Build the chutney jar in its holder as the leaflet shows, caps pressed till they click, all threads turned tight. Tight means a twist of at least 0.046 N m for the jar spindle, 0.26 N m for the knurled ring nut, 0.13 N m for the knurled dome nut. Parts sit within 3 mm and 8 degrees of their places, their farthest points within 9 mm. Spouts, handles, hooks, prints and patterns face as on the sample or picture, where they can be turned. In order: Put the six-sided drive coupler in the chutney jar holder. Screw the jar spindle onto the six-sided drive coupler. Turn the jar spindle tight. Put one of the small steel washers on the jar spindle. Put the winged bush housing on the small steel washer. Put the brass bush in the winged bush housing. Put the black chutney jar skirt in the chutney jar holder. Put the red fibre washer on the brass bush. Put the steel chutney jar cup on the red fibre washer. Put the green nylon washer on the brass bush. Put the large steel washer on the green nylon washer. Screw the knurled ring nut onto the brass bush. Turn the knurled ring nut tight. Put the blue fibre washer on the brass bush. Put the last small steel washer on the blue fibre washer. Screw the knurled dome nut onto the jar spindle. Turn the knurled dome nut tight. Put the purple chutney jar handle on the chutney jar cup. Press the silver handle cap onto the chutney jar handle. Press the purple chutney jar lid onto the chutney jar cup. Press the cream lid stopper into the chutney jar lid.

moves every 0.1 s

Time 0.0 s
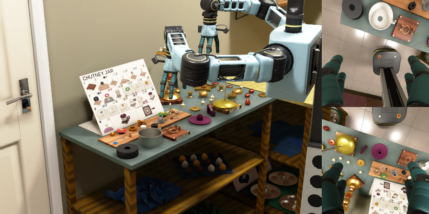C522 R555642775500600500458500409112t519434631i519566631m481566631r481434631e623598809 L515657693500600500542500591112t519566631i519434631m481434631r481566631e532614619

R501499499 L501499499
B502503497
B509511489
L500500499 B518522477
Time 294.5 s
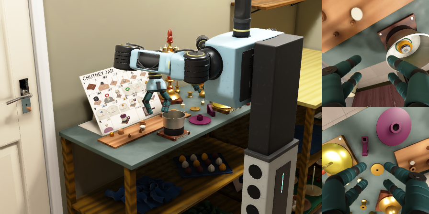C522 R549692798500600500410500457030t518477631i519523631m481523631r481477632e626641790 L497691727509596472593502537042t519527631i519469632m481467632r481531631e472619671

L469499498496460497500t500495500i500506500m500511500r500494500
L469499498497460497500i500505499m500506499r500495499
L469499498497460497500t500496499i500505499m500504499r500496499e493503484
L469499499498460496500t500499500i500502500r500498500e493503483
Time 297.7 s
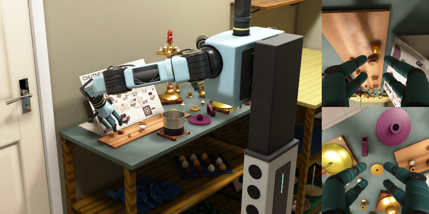C522 R549691798500600500410500457030t518477631i519523631m481523631r481477632e626640789 L450710728535587536429500570029t519522631i519478631m481477631r481523631e466633646

L501517501
L501517500500500500500
L501514499
hold
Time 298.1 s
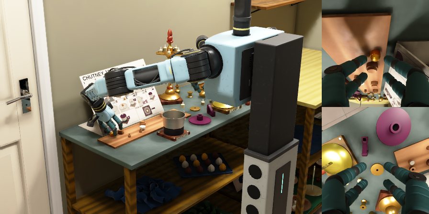C522 R549691798500600500410500457030t518477631i519523631m481523631r481477632e626640789 L450715728535587535429500571029t519522631i519478631m481477631r481523631e467635648

hold
hold
Lt500494500i500505500m500505500r500494500
Lt500490500m500510500
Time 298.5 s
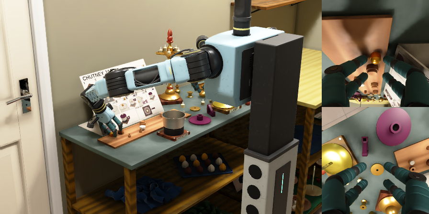C522 R549691798500600500410500457030t518477631i519523631m481523631r481477632e626640789 L450715728535587535429500570025t519520631i519478631m481479631r481520631e467636649

Lt500495500m500507500r500494500
Lt500502500i500505500m500505500r500494500
Li500505500m500503500
Lt500503500i500505500
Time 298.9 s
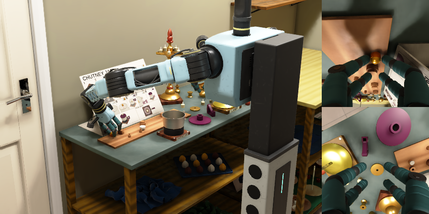C522 R549691798500600500410500457030t518477631i519523631m481523631r481477632e626640789 L450715728535587535429500571020t519519631i519483631m481486631r481514631e467636649

Lt500496499i500504499m500503499r500496499
Lt500491497i500509496m500508496r500491496
Lt500488496i500515493m500514494r500486493
Lt500490496i500515493m500513494r500487493
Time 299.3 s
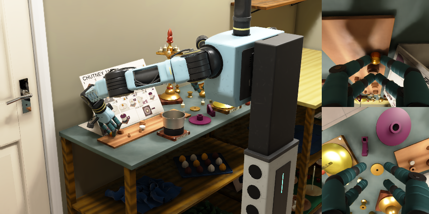C522 R549692798500600500410500457030t518477631i519523631m481523631r481477632e626640789 L450716728535587535429500570013t519515630i519486630m481494628r481506628e467636649

Lt500494499i500510497m500504499r500496499
Lt500497500i500505499m500499501r500501501
hold
hold
Li500506498
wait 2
L501498499
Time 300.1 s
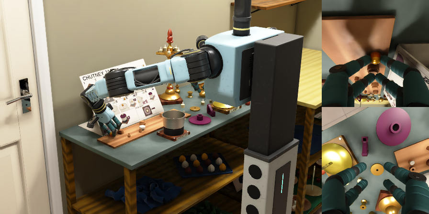C522 R549691798500600500410500457030t518477631i519523631m481523631r481477632e626640789 L450716728535587535429500571014t519515631i519485631m481492629r481507629e467636649

L501496499
L501493499
L501488499
L504480500500499500500
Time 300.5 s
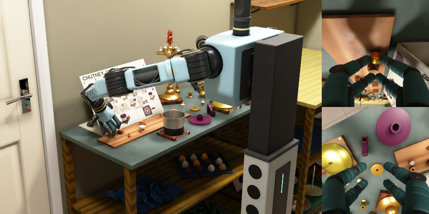C522 R549691798500600500410500457030t518477631i519523631m481523631r481477632e626640789 L450714728535587535429500571014t519515631i519485631m481492629r481507629e467635648

L509472501500496500500
L525465503500490500500
L541460505500483500500
L560459507500475500500t500495498i500507497m500502499r500498499
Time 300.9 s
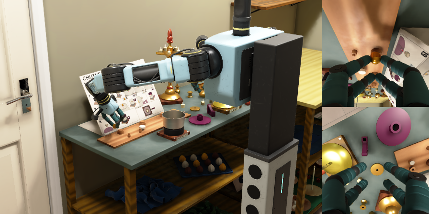C522 R549691798500600500410500457030t518477631i519523631m481523631r481477632e626640789 L456705729531587538423500564014t519515631i519485631m481492629r481507629e465629641

L572460508501470500500t500494497i500509496m500504498r500496498
L581466509501467499500t500493497i500511496m500505497r500495497
L584474510501466499500t500492497i500512495m500506497r500494497
L585484510501466498500t500491497i500514495m500507497r500492497
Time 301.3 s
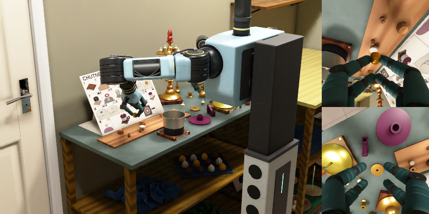C522 R549691798500600500410500457030t518477631i519523631m481523631r481477632e626640789 L478694732515588546406498534013t519515630i519485630m481494628r481506628e464619635

L584492510501466498500i500514494m500508496r500492496
L580499509501467498500e504510547
L574502509502468499500e508516556
L560506507502474499500
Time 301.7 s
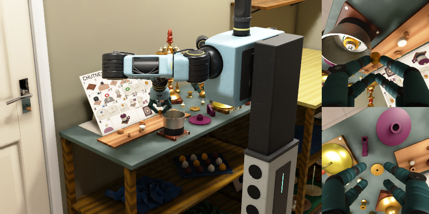C522 R549692798500600500410500457030t518477631i519523631m481523631r481477632e625640789 L503693736499588548400499499013t519514630i519485630m481494628r481506628e465620648

L544509505502481499500e512524540
L525508503502489499500e509522522
L512506500t500493498i500512496m500505498r500495498e506514511
Lt500496499i500507498m500501500r500499500e502505503
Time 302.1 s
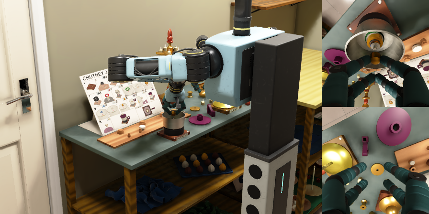C522 R549692798500600500410500457030t518477631i519523631m481523631r481477632e625640789 L514695738491587549402500483013t519514630i519485630m481494628r481506628e468626658

Lt500497499i500505498m500499500r500501500
Lr500501500
L500499499
L500499499500499500500
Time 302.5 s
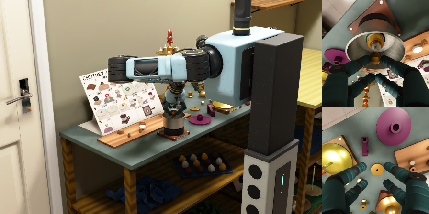C522 R549692798500600500410500457030t518477631i519523631m481523631r481477632e626640789 L515695738491587549402500482014t519515630i519485631m481492628r481507629e468627659

hold
L500502499
L500504499
L500506498
